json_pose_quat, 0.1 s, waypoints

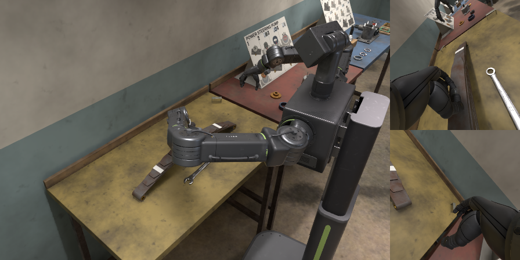R 433 -327 163, 0 0 -100, 99 10 0, 58, tips 12 4 105, 18 75 105, 4 74 105, -10 75 102, -23 76 91. L 495 105 102, 0 2 -100, -25 97 2, 5, tips 15 -26 90, 15 -51 91, 5 -37 54, -8 -34 49, -18 -34 44. Base. Camera -122 1065 1038, 42 -67 -61, -85 -53 1
{"right": {"position": [0.433, -0.327, 0.163], "rotation": [0.001, 0.670, 0.742, 0.001], "gripper": 0.058, "thumb": [0.012, 0.004, 0.105], "index": [0.018, 0.075, 0.105], "middle": [0.004, 0.074, 0.105], "ring": [-0.010, 0.075, 0.102], "little": [-0.023, 0.076, 0.091]}, "left": {"position": [0.495, 0.105, 0.102], "rotation": [0.002, -0.128, 0.992, 0.012], "gripper": 0.005, "thumb": [0.015, -0.026, 0.090], "index": [0.015, -0.051, 0.091], "middle": [0.005, -0.037, 0.054], "ring": [-0.008, -0.034, 0.049], "little": [-0.018, -0.034, 0.044]}, "base": [0.000, 0.000, 0.000]}

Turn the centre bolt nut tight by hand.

{"right": {"position": [0.433, -0.327, 0.162], "rotation": [-0.001, 0.671, 0.742, 0.001], "gripper": 0.059, "thumb": [0.013, 0.004, 0.105], "ring": [-0.010, 0.075, 0.103], "little": [-0.023, 0.077, 0.092]}, "left": {"position": [0.494, 0.104, 0.103], "rotation": [-0.001, 0.073, 0.997, 0.003], "gripper": 0.000, "thumb": [0.015, -0.033, 0.087], "index": [0.017, -0.042, 0.087], "middle": [0.005, -0.037, 0.053], "ring": [-0.008, -0.035, 0.048], "little": [-0.018, -0.034, 0.043]}, "base": [0.001, 0.000, 0.000]}
